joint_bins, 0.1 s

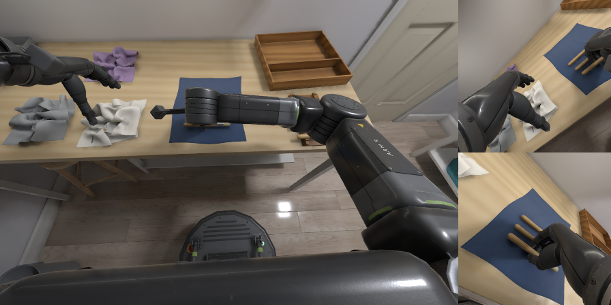R joints 80 10 -82 104 34 -95 83, 488 60 20, 0 0 -100, 100 5 0, 11, tips 15 34 124, 21 59 125, 4 59 125, -12 58 122, -28 56 109. L joints 104 77 -77 127 77 -75 42, 453 288 173, 0 0 -100, -99 17 0, 96, tips 15 12 123, 21 -106 124, 4 -106 125, -13 -107 122, -28 -104 102. Torso joints 175. Base. Head -3 54. Camera 149 -2 474, 44 -3 -90, -5 -100 1

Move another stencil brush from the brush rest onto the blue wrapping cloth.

128 128 128 128 128 128 128 0 128 123 130 128 130 129 128 128 128 128 129 129 128 128 128 128 128 128 128 128 128 128 255 128 128 128 128 128 128 128 128 128 128 128 128 128 128 128 128 128 128 128 128 128
